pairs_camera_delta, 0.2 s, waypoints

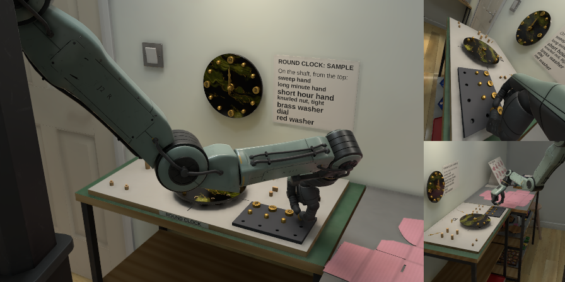R 224 189 1145, 3 92 38, -28 -36 89, 0, tips 22 42 129, 25 67 131, 8 53 80, -14 50 71. Base. Camera 1517, -2 -93 -38

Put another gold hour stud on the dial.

position x=-28 y=-17 z=+16 rotation rx=+0.0 ry=-0.1 rz=+0.2 thumb thumb_x=+0 thumb_y=+4 thumb_z=-2 index index_x=+1 index_y=-4 index_z=-2 middle middle_x=+0 middle_y=+1 middle_z=-2 ring ring_x=+0 ring_y=+1 ring_z=-2 | base forward=+0 left=+0 turn_left=+0.0
